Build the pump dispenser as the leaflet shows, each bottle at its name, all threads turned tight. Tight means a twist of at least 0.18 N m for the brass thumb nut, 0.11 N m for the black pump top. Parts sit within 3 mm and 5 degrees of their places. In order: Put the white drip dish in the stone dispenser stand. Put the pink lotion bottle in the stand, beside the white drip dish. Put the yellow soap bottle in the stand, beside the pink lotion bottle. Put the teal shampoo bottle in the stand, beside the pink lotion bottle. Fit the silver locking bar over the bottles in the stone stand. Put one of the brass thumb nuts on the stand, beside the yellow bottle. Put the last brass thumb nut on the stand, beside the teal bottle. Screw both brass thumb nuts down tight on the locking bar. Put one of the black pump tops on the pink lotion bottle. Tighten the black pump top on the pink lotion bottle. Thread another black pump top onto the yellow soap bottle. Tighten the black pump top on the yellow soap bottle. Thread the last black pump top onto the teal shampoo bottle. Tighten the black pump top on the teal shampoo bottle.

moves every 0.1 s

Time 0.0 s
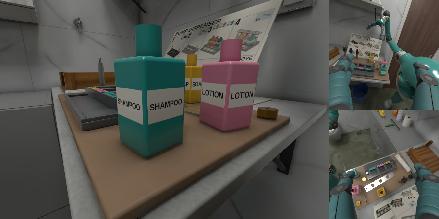C515 R503428337432573494476486596126t500425646i512574647m488574647e583449335 L422437254585507553553482417126t500575645i512426647m488426647e392498192 E448514

Rt500501500i500499500m500499500 Lt500499500i500501500m500501500
R500502498t500509500i500491500m500491500 L500490500t500491500i500509500m500509500
R500504495t500512500i500488500m500488500 L500473500t500488500i500512500m500512500
R500503495t500511500i500489500m500489500 L500472500t500489500i500511500m500511500
Rt500508499i500490499m500490499 L501487500t500492500i500511500m500511500
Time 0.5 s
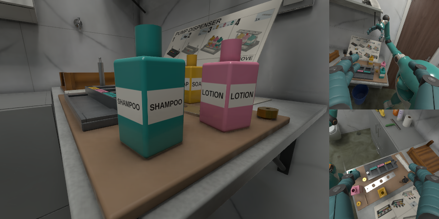C515 R503429335432573494476486596106t500437646i512561647m488561647e583450335 L422428254585507552553482417107t500563646i512439647m488439647e391491194 E448514

Rt500507500i500489500m500489500 L500498500t500493500i500511500m500511500
Rt500506500i500489500m500489500 Lt500494500i500511500m500511500
Rt500506500i500488500m500488500 Lt500494500i500511500m500511500
Rt500507500i500489500m500489500 Lt500494500i500511500m500511500
Rt500508500i500489500m500489500 Lt500493500i500511500m500511500
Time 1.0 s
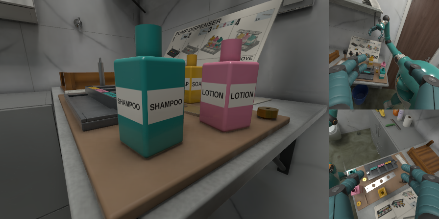C515 R503429335432573494476486596080t500447646i512544647m488544647e583450335 L422428254585507553553482417081t500553646i512455647m488455647e391491195 E448514

Rt500508500i500488500m500488500 Lt500492500i500511500m500511500 B500501499
Rt500509500i500488500m500488500 Lt500491500i500512500m500512500 B502503494
Rt500509500i500488500m500488500 Lt500491500i500512500m500512500 B504506488
Rt500509500i500495500m500495500 Lt500491500i500512500m500512500 B506509482
Rt500511500i500495500m500495500 Lt500491500i500513500m500513500 B508512476
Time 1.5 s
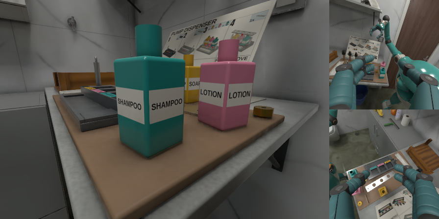C515 R503429335432573494476486596053t500460646i512530647m488530647e583450336 L422428254585507553553482417051t500540646i512472647m488472647e392491194 E448514

Rt500512500 Lt500489500i500512500m500512500 B511515469
Rt500502499i500496499m500496499 Lt500488500i500506500m500506500 B513518463
R499501500t500510498i500490498m500490498 Lt500487499i500505499m500505499 B514521458
Rt500502500i500498500m500498500 Lt500487499 B516523453
Rt500510498i500495499m500495499 Lt500494498i500507498m500507498 B518525448
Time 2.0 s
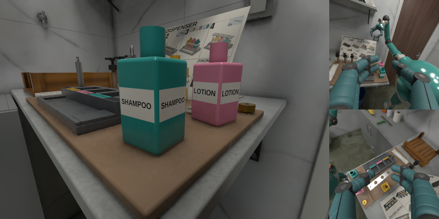C515 R503429335431573494476486596035t500471645i512523646m488523646e582450337 L422428254585507552553482417023t500523645i512482646m488482646e393491193 E448514

Rt500500501i500504501m500504501 Lt500497500i500501500m500501500 B520527443
Lt500496499i500502500m500502500 B521529439
Lt500489497i500506498m500506498 B522531436
Rt500499500 Lt500500501i500499500m500499500 B524533432
Lt500496499i500503499m500503499 B525535429
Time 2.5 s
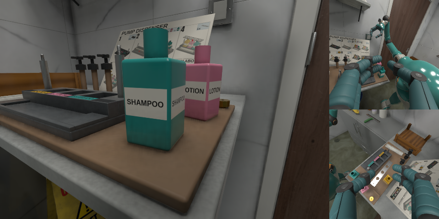C515 R503429335431572494476486596037t500472646i512526647m488526647e582450338 L422428254585507552553482417013t500517644i512486645m488486645e393491192 E448514

Lt500503502i500495502m500495502 B526535427
B527536425
B528537423
B528537422
B528537422
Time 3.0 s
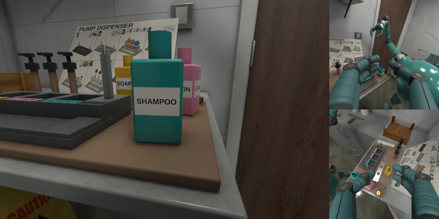C515 R503429335431573494476486596037t500472645i512526647m488526647e582450338 L422428254585507552553482417018t500518645i512483647m488483647e394491192 E448514

B527537422
B527537422
B527536423
B527536425
B526535428
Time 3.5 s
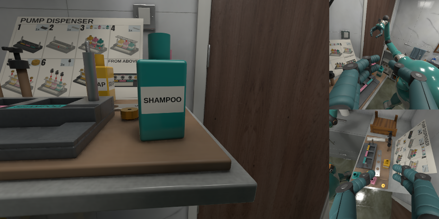C515 R503429335431572494476486596037t500472645i512526647m488526647e582450338 L422428254585507552553482417019t500518645i512482647m488482647e394491192 E448514

B525534430
B523532433
B522530437
B521529441
B519527445
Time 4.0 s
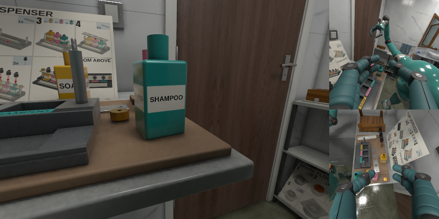C515 R503429335431573494476486596037t500472645i512526647m488526647e582450337 L422428254585507552553482417019t500518645i512482647m488482647e393491193 E448514

B517524449
B516522454
B514520460
B511517466
B509514471
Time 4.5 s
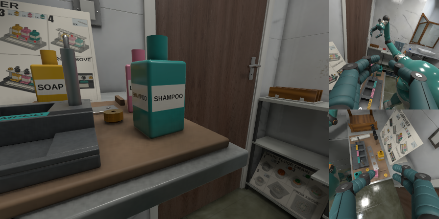C515 R503429335432573494476486596037t500472645i512526647m488526647e583450336 L422428254585507552553482417019t500518645i512482647m488482647e392491194 E448514

B508511477
B506508484
B503505490
hold
hold
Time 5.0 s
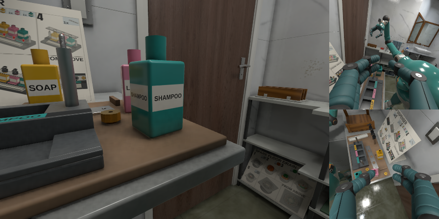C515 R503429335432573494476486596037t500472645i512526647m488526647e583450335 L422428254585507552553482417019t500518645i512482647m488482647e391491195 E448514

hold
hold
hold
hold
hold
R500499500 L500499500
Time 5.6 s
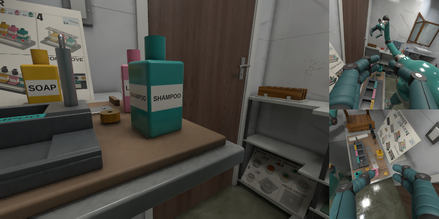C515 R503429335432573494476486596037t500472645i512526647m488526647e583450335 L422428254585507553553482417019t500518645i512482647m488482647e391491195 E448514

R501493499e501495499 L501492499e501492499
R503483497501500501500e503485498 L503482498501500501500e504481497
R504474496e507475494 L504474497e506471495
R503472498501500501500e509470492 L503472497501500501500e508468495
R501474500e511468490 L502474499e509469495
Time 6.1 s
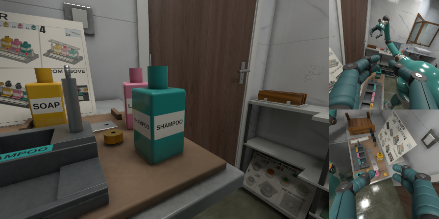C515 R506428333430572495477484596037t500472645i512526647m488526647e586449332 L424427252585507553553484417019t500518645i512482647m488482647e394489192 E448514

R500478501e513468488 L500479501e511471494
R497488503499500499500e515471486 L497489503499500499500e513478492
R495499504499500498500e512480490 L494501505498500498500e511489494
R495505504 L495507504
hold
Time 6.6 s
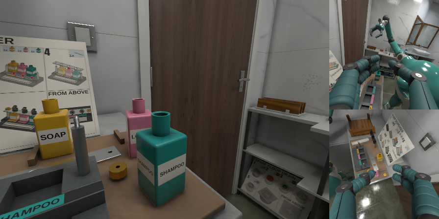C515 R505435334432573494476486596037t500472645i512526647m488526647e593449326 L424435253585506552552482417019t500518645i512482647m488482647e400492189 E448514

hold
R501497499500500501500
L501497499 E530500
hold
hold
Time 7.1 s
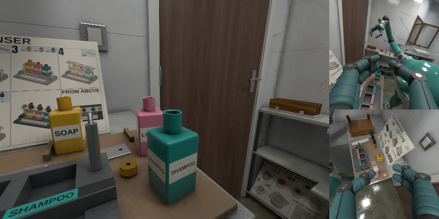C515 R513435333431573499483486598037t500472645i512526647m488526647e600449319 L426434258589507546546482413019t500518645i512482647m488482647e397492197 E453514

hold
hold
hold
hold
E513501
E539502
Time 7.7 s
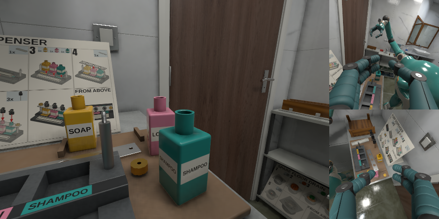C515 R517435333431573502487486598037t500472645i512526647m488526647e603449315 L427434261590507542543482411019t500518645i512482647m488482647e396492201 E455514

E573505
E604507
E624508
E629508
E618507
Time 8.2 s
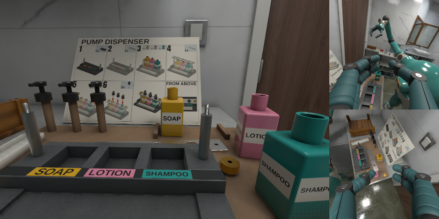C517 R568434310441573536538486591037t500472645i512526647m488526647e634448251 L454433293599507491492482402019t500518645i512482647m488482647e397491256 E485516

E592506
E556504
hold
hold
hold
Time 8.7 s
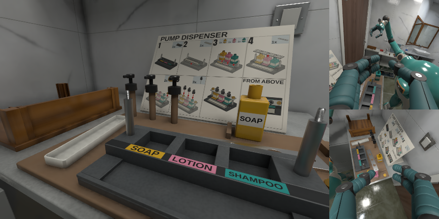C518 R591434284456573553565486574037t500472645i512526647m488526647e635448207 L478433305591507460462482409019t500518645i512482647m488482647e412490288 E504517

hold
hold
hold
L498512501503494506500
L497524503505488511500
R500500499 L496530504505484514500
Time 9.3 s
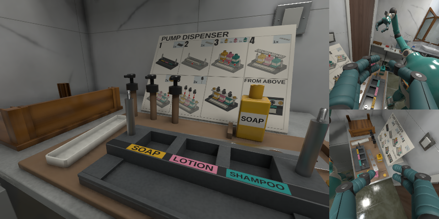C518 R591434284456573553566486574037t500472645i512526647m488526647e635448207 L477440306594518471474483405019t500518645i512482647m488482647e408491286 E504517

L496533505505483516500
L496534505505482517500
L496535505504482517500
L496535505502482518500
L497535505500482518500
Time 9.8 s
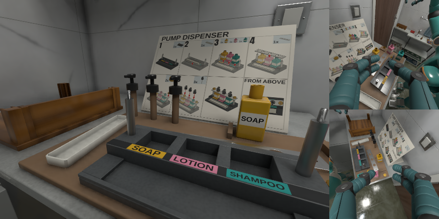C518 R591434283456573553566486574037t500472645i512526647m488526647e635448207 L475459309587549505513487402019t500518645i512482647m488482647e393491278 E504517

L497535505499482518500
L498536506498481518500
L498536506496481518500
L498537506495481518500
L498538507493481518500
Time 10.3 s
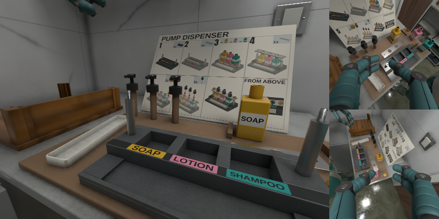C518 R591434283456573553566486574037t500472645i512526647m488526647e635448207 L474481313559576527550491414019t500518645i512482647m488482647e387485274 E504517

L498539507492480518500
L498539507490480517500
L498540508489480516500e520499516
L499542508487479516500e521496516
L499543509486479515500e518485514
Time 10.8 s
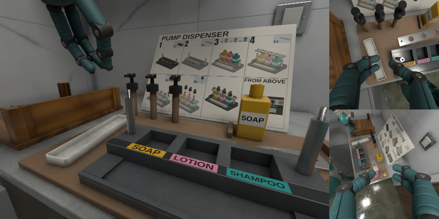C518 R591433283456573553566486574037t500472645i512526647m488526647e635448207 L472503317522595524580496440019t500518645i512482647m488482647e395482281 E504517

L497541510485479514500e518483512
L497543509483479512500e520489512
L498537508485481509500e520498511
L497530507488485507500e517506509
L498517504493492504500
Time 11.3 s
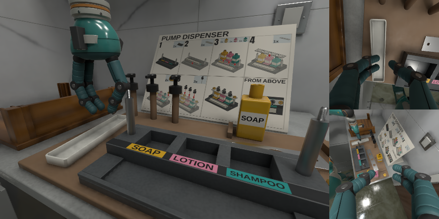C518 R591433283456573553566486574037t500472645i512526647m488526647e635448207 L470523322500600501596501471019t500518645i512482647m488482647e405478287 E504517

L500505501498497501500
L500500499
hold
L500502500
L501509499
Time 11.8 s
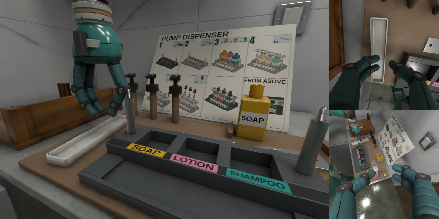C518 R591433283456573553566486574037t500472645i512526647m488526647e635448207 L470524321500600500596501472019t500518645i512482647m488482647e406479287 E504517

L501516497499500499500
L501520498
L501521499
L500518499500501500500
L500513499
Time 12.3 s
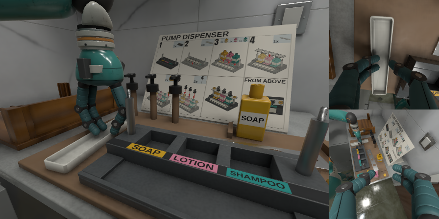C518 R591433283456573553566486574037t500472645i512526647m488526647e635448207 L471533320501600499596499471019t500519645i512482647m488482647e405484286 E504517

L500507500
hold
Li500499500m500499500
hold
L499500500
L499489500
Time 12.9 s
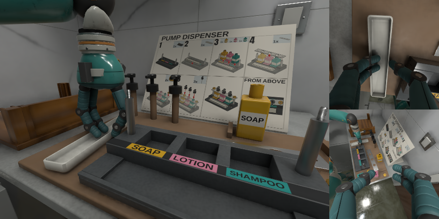C518 R591433283456573553566486574037t500472645i512526647m488526647e635448207 L471534320500600499596500471018t500519646i512483646m488483646e405484286 E504517

L499478501i500498501m500498501
L499473501m500499500
L500477500
L500486500
L500496500i500501500
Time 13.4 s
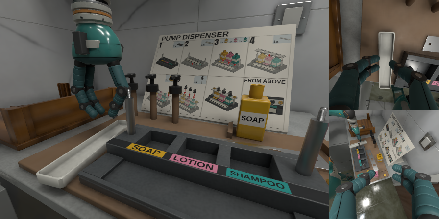C518 R591433283456573553566486574037t500472645i512526647m488526647e635448207 L470524321500600499596500471019t500519646i512482647m488482646e405479287 E504517

hold
hold
L491500499
L482500499
L479500499
L483501499
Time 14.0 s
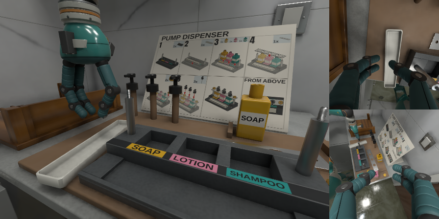C518 R591433283456573553566486574037t500472645i512526647m488526647e635448207 L464524320500600499596500471019t500519646i512483647m488482646e401478285 E504517

L491500499
L497500500
hold
hold
L503500493500499500500
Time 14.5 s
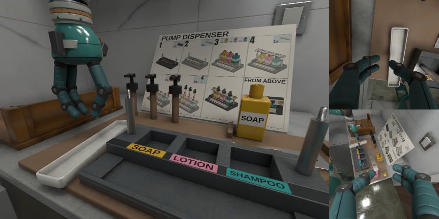C518 R591433283456573553566486574037t500472645i512526647m488526647e635448207 L462524320500600499596500471019t500519646i512483647m488482646e399478283 E504517

L506500486500498500500
L507500485500498500500
L506500487500498500500
L503500492
hold
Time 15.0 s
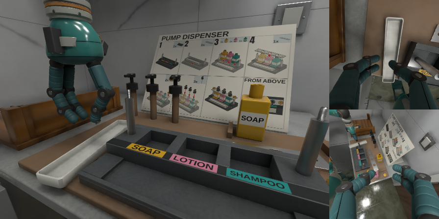C518 R591433283456573553566486574037t500472645i512526647m488526647e635448207 L465524314500600500597500474019t500519646i512483647m488482646e398479283 E504517

hold
hold
L500508500
L500517500
L500521500
L500519500
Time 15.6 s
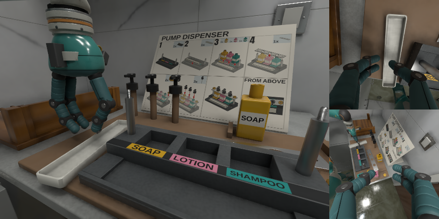C518 R591433283456573553566486574037t500472645i512526647m488526647e635448207 L465529314500600499597500474019t500519646i512483647m488482646e398482283 E504517

L500516500
L500512500
hold
L500502500
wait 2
Lt500495500i500506500m500505500
